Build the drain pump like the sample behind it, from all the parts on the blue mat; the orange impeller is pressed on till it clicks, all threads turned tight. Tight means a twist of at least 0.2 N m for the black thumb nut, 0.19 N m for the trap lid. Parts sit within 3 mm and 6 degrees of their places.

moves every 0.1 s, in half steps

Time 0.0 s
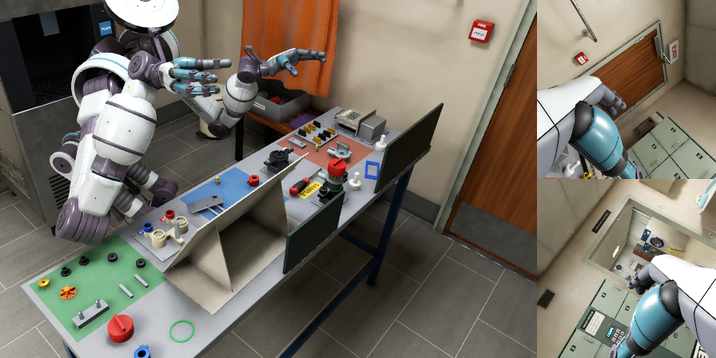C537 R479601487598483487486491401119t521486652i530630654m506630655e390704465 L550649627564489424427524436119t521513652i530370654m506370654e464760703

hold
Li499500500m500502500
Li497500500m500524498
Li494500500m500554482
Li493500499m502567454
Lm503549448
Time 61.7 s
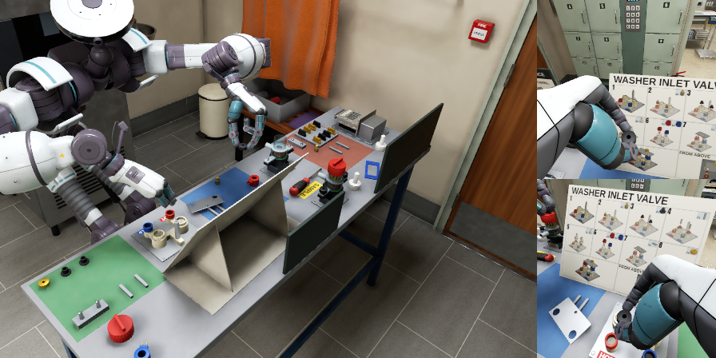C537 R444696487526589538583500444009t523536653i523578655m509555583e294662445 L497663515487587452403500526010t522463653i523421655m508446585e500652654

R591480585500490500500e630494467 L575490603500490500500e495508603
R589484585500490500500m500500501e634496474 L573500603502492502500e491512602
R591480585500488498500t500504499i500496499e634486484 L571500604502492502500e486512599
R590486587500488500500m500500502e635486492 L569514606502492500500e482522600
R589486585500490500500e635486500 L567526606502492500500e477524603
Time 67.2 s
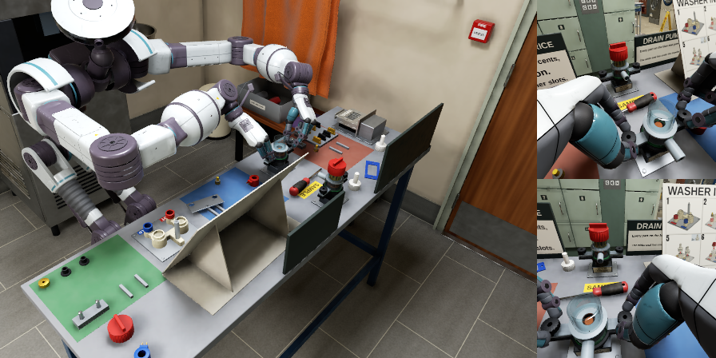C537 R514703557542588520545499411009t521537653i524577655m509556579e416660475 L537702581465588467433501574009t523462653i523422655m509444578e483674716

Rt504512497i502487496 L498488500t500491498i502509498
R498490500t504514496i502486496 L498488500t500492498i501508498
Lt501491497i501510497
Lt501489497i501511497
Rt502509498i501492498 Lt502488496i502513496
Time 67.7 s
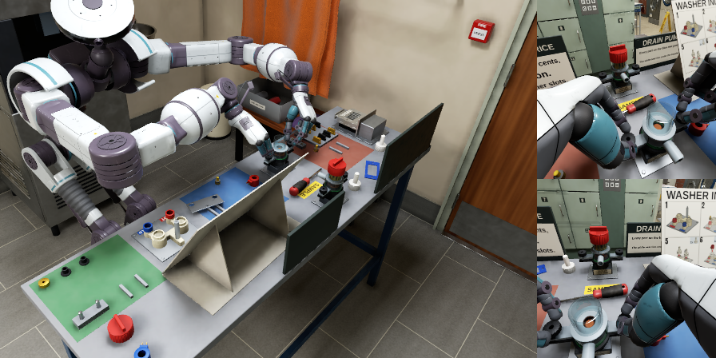C537 R515701557543588520545499410000t524545651i525570653m509556578e416659475 L537700581465588467433501574003t522458652i524426654m509444578e483674716

Rt499503500i501495499 L500498502500500502500t501492498i501509497
Rt499504499i501494498m500500501 Lt499497499i500503499m500501501
Rt499505499i501493498 Lt499498500i501504499m500501502
Rt499503499i501496498m500500502 L500502500t499500500i500503499
R500500500500500500500t498497500i499503500m500500502 L500500500t499506501i500497500m500502504
R500498500t497489501i498511501m499500507 L502498498t498512502i498490501m500500507
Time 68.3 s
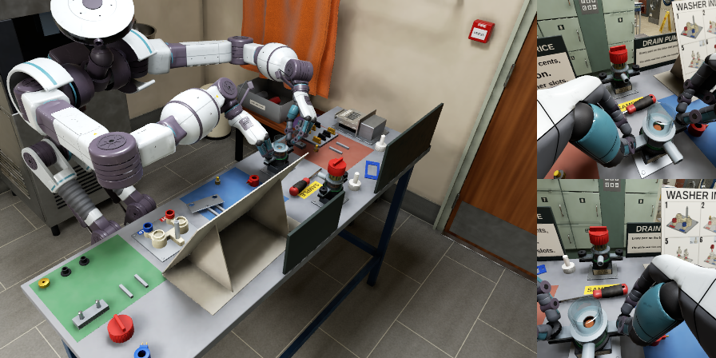C537 R515701556543588520544499410000t523545651i525571653m509556581e416659475 L537699581464588467433501574000t523455651i524427653m509446582e483674716

Rt498487502i498514502m499499511 Lt498514502i498488502m500500511
R500502500500490500500t498489502 L500498500t499511502
R502510498500468500500m500500506e467506468 Lt500505501m500500506
R503516495500452500500t500498500e449508453 L498506500498492500500
R503516493500446500500m500500502e447514454 L496520499498478500500
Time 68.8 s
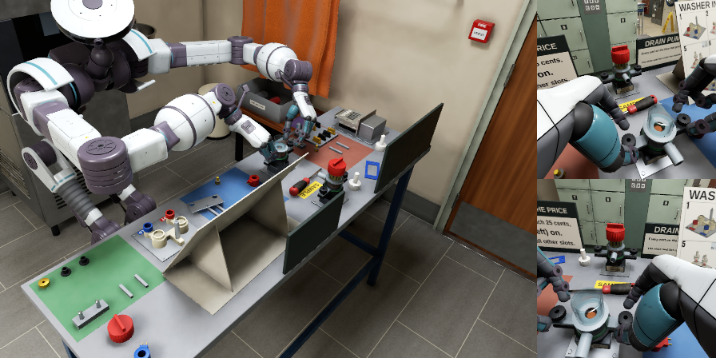C537 R515703557536588529565498424017t521532653i523584655m509555592e410660470 L537700581465587465430501571017t521468653i523416655m509446592e483674716

R484512493500458500500e450514457 L478522501500476500500e483496526
R454506493502478500500e449510460 L451512498e485492524
R465500481 L465498481e500494500
R516500460 L516500458e523502464
R552502467 L552502467500500500500
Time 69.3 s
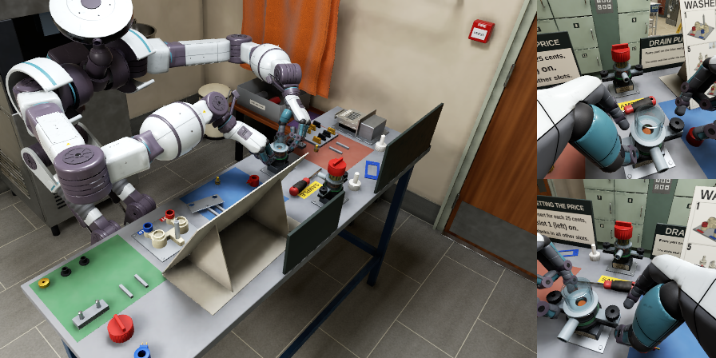C537 R512703551532588534575498434017t521532653i523585655m508555593e400662462 L534702575469587462424501565017t521468653i523416655m509446593e482673717

R554506505 L553506507
R541502538e544496534 L541504540
R538496545 L540500547t495495499
R522502548t511507501 L527500550t491491498
R484508552t511511500 L484504552t493488498
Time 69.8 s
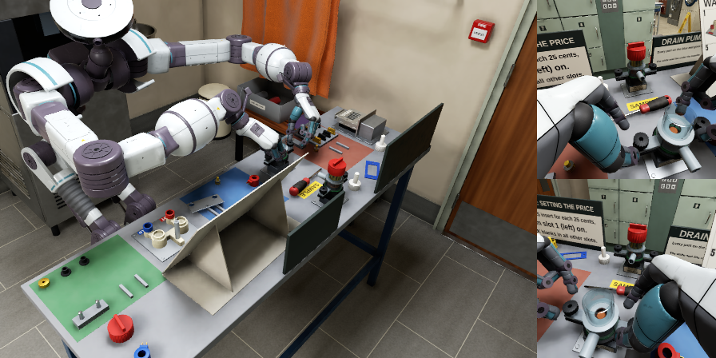C537 R520704560531588535575499434018t521531653i523584655m508555593e409662468 L542703584469587462424501565017t521468653i523416655m509446593e482673718

R451504531t504506500e498496498 L449502531t498495499
R447494491t499501500e473496477 L447494491t501500500
R455494462t498499500e458498466 L455494462
R458504458t498498500i499495499e456502466 L456502454t502502500
R476502456i499488498e461498471 L476502452i502512498
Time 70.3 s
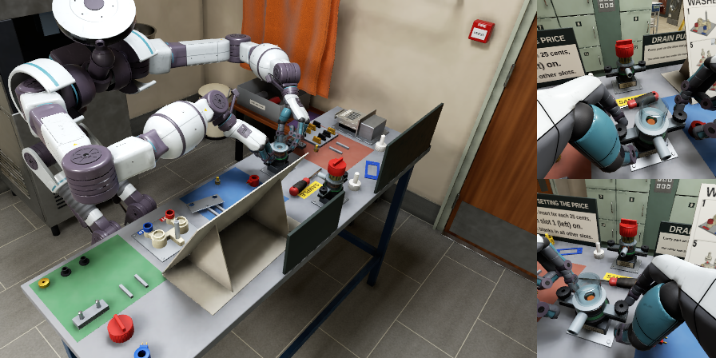C537 R509704556532588535575499434018t522532653i522588655m508554593e403662463 L531703580469587463424501565018t521467653i522412655m509446593e479673722

R522498450i500489498e483500489 L522496450i502512498
R553498469i500497499e505500503 L553496469i500503499
R553506509i500501500e529500521 L553506509i500499500
R543504538 L543504538
R540500543t505503500 L542500546t494496500i500498501
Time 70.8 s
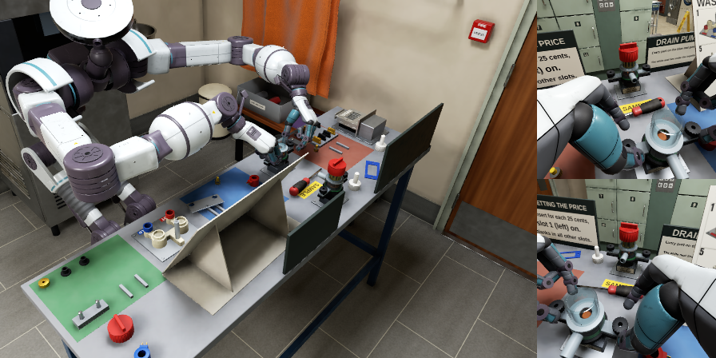C537 R518703554531588535576499435024t514524654i523583654m508555593e404662465 L540702579469587463424501565025t527476654i523417654m509446593e483674715

R524504546t510508500 L524502546t491491499
R482506551t508511499e519496514 L482506551t494489498e467492550
R449504531t503505499e497494496 L447504531t499496499e467488548
R445494491t499501500e473500477 L445492493t501500500
R455494462t498499500e459498468 L457492462
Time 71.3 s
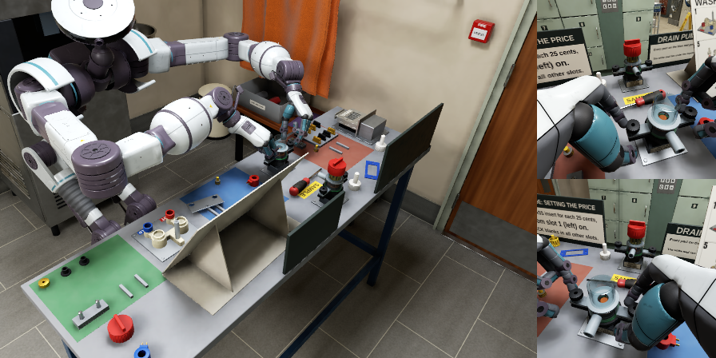C537 R513704562532588534575498434018t523534653i523589656m508555593e407662467 L536703587470587462424501564018t520466653i522411656m509446593e478673724

R460502455 L457500452t501502500i501506499
R476500456t499499500i499488498 L473500450t501501500i502513498
R521498453i500489499 L520498451i502511498
R553498470i500497500e507500505 L555498470i500503499
R555506509i500501500e531496522 L555506509i499499500
